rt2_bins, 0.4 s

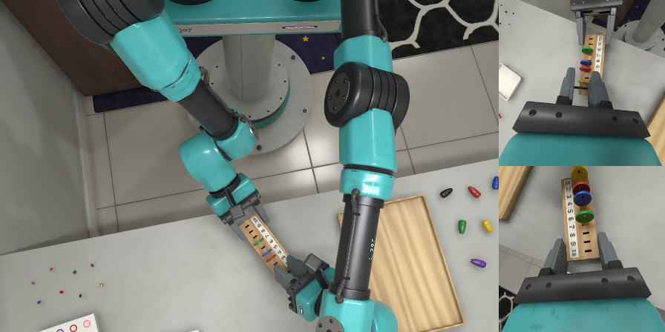R 649 -16 32, 67 47 -58, 58 -82 0, 50. L 749 49 97, -52 -63 -58, -54 77 -35, 24. Camera 774 -25 1007, -25 1 -97, 3 100 0

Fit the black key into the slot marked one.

0 128 128 128 128 128 128 147 128 128 119 128 128 128 207
